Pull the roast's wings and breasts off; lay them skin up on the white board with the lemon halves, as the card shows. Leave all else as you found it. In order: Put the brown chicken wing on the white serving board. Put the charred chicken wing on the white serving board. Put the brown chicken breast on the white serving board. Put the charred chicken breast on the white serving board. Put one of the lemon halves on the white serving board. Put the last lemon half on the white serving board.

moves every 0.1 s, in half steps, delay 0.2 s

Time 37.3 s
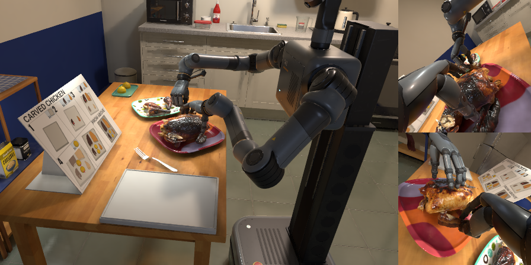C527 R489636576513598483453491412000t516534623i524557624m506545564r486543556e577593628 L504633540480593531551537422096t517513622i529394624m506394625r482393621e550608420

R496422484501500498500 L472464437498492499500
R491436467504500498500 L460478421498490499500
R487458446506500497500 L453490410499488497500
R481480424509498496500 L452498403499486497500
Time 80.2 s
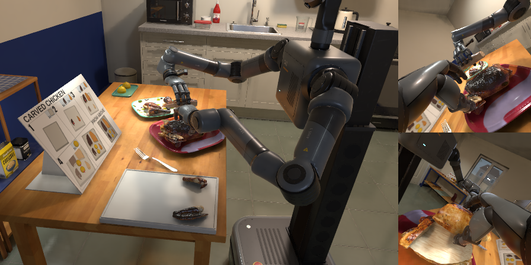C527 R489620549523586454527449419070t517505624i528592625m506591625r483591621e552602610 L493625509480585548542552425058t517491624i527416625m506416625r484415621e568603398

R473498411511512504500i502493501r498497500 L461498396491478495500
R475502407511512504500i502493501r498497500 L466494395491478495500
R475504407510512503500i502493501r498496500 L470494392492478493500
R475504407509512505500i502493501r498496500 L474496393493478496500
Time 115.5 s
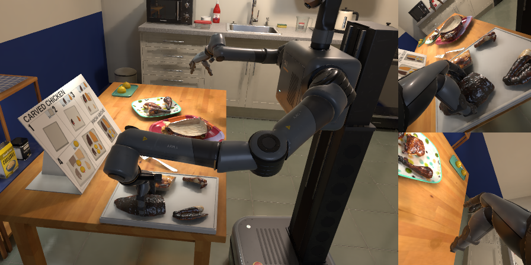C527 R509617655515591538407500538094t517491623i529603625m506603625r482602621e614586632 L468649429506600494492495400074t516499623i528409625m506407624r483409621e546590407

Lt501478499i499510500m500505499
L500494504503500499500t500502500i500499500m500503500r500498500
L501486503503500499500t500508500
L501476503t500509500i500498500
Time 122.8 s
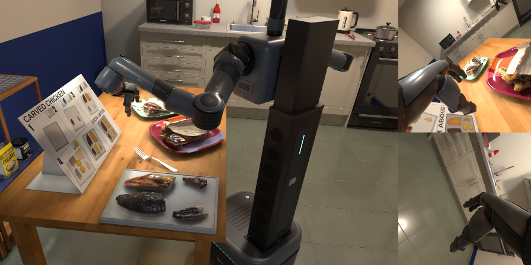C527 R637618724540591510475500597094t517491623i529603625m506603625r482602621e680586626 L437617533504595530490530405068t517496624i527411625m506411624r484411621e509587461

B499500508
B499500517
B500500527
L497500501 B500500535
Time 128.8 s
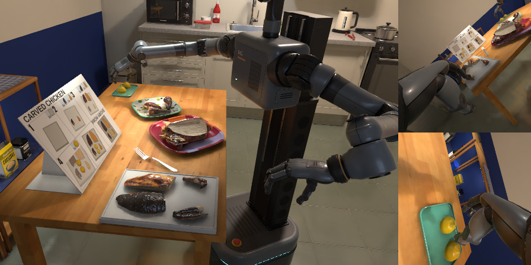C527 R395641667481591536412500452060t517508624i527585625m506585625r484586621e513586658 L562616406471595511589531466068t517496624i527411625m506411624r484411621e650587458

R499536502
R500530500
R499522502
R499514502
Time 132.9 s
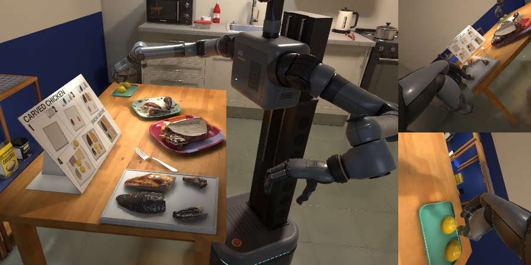C527 R395639668481592535412500452033t517522623i526572624m506572624r485573621e512586658 L562616406471595511589531466068t517496624i527411625m506411624r484411621e650587458

R498512503497498498500
R496510502497498498500
R498510503497498498500
R498510503497498498500
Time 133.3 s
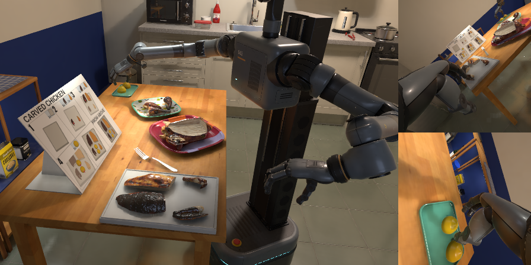C527 R394641668481592533413500451059t517509623i527585624m506585624r484585621e511587657 L562616406471595511589531466068t517496624i527411625m506411624r484411621e650587458

R498510503497498498500
R496510502497498498500
R498516503
R499520502498498499500
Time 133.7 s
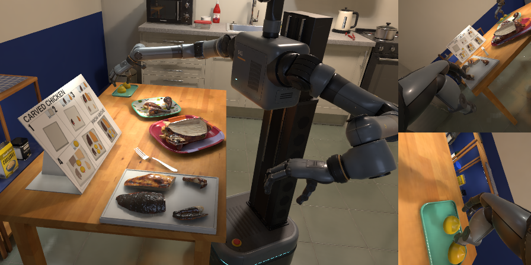C527 R393644669482594530414500450060t517508623i527585624m506585624r484585621e509588655 L562616406471595511589531466068t517496624i527411625m506411624r484411621e650587458

R500524500
R501524498
R500522500
R500516500
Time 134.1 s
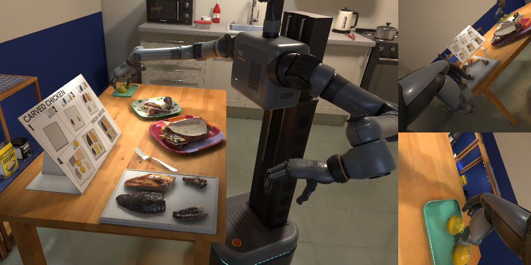C527 R393649669483594529414500449060t517508623i527585624m506585624r484585621e508590654 L562616406471595511589531466068t517496624i527411625m506411624r484411621e650587458

R500508500
hold
hold
hold
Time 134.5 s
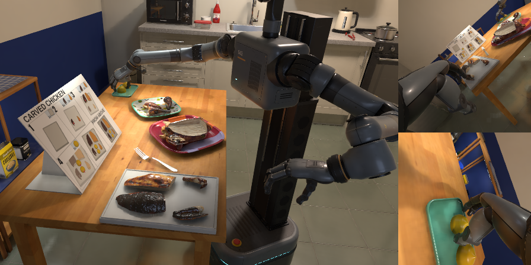C527 R393651669483594529414500449060t517508623i527585624m506585624r484585621e507591653 L562616406471595511589531466068t517496624i527411625m506411624r484411621e650587458

R500502500
R500506500
R500508500
R500508500
R500508500
R500508500
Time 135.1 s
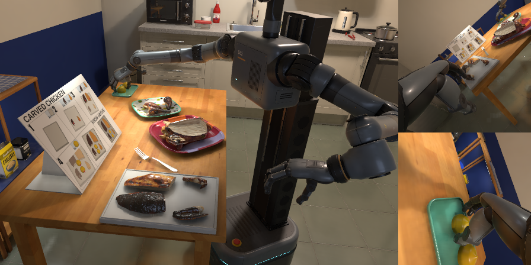C527 R393653669483594529414500449060t517508623i527585624m506585624r484585621e507592653 L562616406471595511589531466068t517496624i527411625m506411624r484411621e650587458

R500500500
Rm500501500
hold
hold
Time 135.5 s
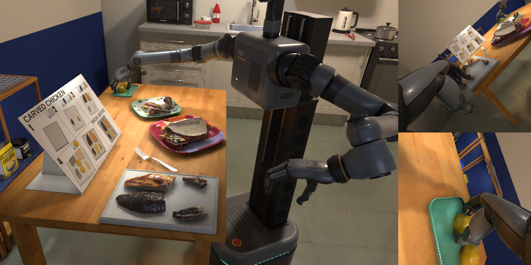C527 R393653669482594529414500449060t517508623i527585624m506585624r484585621e507592653 L562616406471595511589531466068t517496624i527411625m506411624r484411621e650587458

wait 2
Rt500504500i500496500m500497500r500497500
Rt500510500i499490500m500491500r501491500
Rt500513500i499487500m500488500r501488500
Rt500511500i499488500m500488500r501488500
Rt500499500i500501500m500499500r500495500
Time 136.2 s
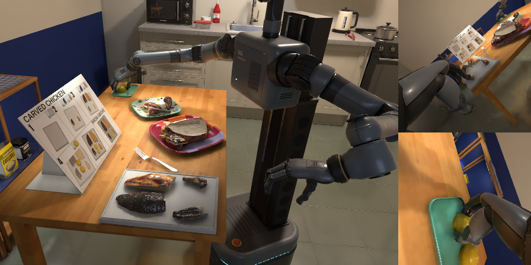C527 R393653669483594529414500449044t517516623i526577624m506577624r485577621e507592653 L562616406471595511589531466068t517496624i527411625m506411624r484411621e650587458

Rt501504500i500499500m500503500
Rt501509498i500497499m500502499
Rt501511498i500495499m500499499
R500500500i500494499
Rt501510499i499491499m500495500r500498500
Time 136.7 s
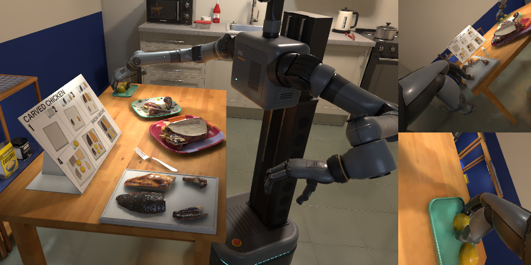C527 R393653669483594529414500449041t516518623i526576625m506576624r485571621e507592653 L562616406471595511589531466068t517496624i527411625m506411624r484411621e650587458

hold
Rt501510499r500498500
Rt502511499
hold
R500496500
R500492500
R500484500
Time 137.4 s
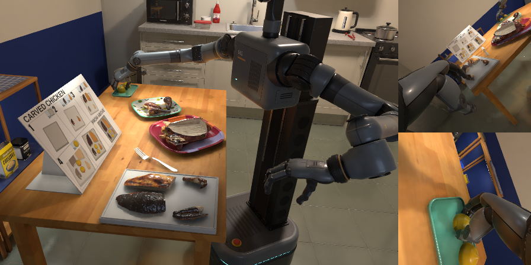C527 R393652669483594529414500449040t517518624i526575625m506575625r485570621e507592653 L562616406471595511589531466068t517496624i527411625m506411624r484411621e650587458

R500474500
R500464500
R500458500
R500462500
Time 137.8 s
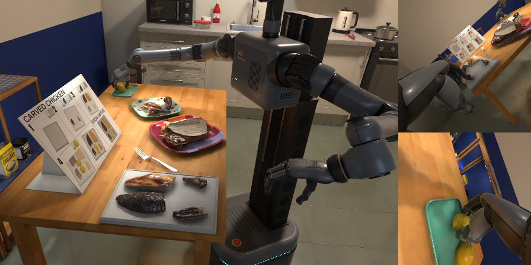C527 R393647669483594529414500449040t517518624i526575625m506575625r485570621e508590654 L562616406471595511589531466068t517496624i527411625m506411624r484411621e650587458

R500474500
R500488500
hold
hold
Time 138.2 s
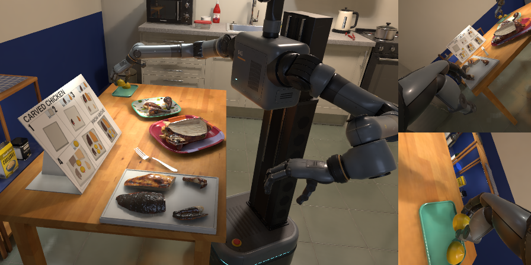C527 R393642669483594529414500449040t517518624i526575625m506575625r485570621e508587656 L562616406471595511589531466068t517496624i527411625m506411624r484411621e650587458

hold
R501498498
R503492490
R503484479500498500500
R506472457500494500500
R510460439500492500500
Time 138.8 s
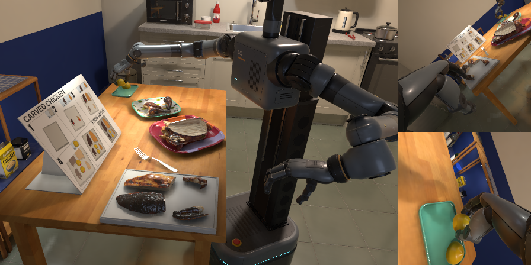C527 R394641668483594529414500449040t517518624i526575625m506575625r485570621e509587656 L562616406471595511589531466068t517496624i527411625m506411624r484411621e650587458

R512450424500492500500
R512444412500490500500
R514446404500488500500
R517454403500488500500
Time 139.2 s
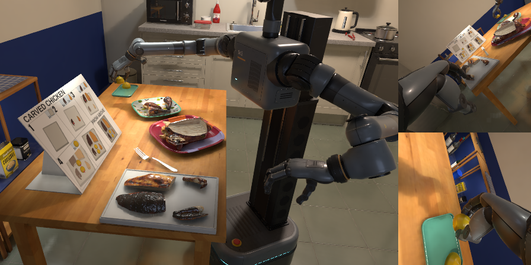C527 R396632654481594529417500444040t517518624i526575625m506575625r485570621e513583659 L562616406471595511589531466068t517496624i527411625m506411624r484411621e650587458

R518466402498488499500e502486504
R517478399498488499500e496490500
R517490394498488499500e489496496
R519498391498488499500
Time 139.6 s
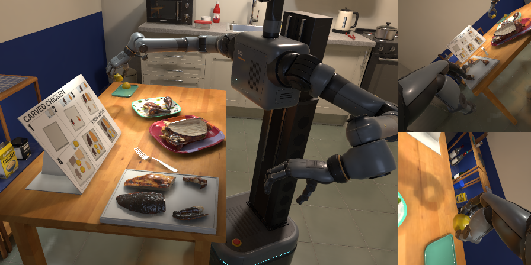C527 R400622630478594527423500436040t517518624i526575625m506575625r485570621e513580660 L562616406471595511589531466068t517496624i527411625m506411624r484411621e650587458

R522500390500486500500
R524498391499486502500
R525500392497486501500
R525500392498486499500
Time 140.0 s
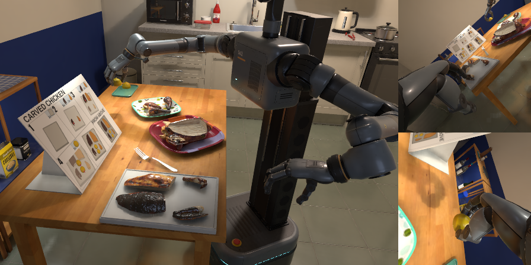C527 R404622609476594525429501430040t517518624i526575625m506575625r485570621e509581658 L562616406471595511589531466068t517496624i527411625m506411624r484411621e650587458

R528500392500486500500
R530500393500486500500
R532500394500488500500
R533498395498488499500
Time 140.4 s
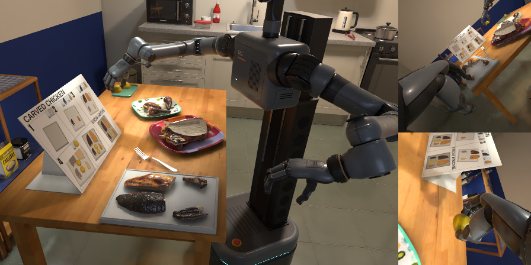C527 R411622586474594522437500423040t517518624i526575625m506575625r485570621e503585653 L562616406471595511589531466068t517496624i527411625m506411624r484411621e650587458

R536498394497486501500
R538500395499486502500
R540500396500486500500
R541500397498486499500t500511498
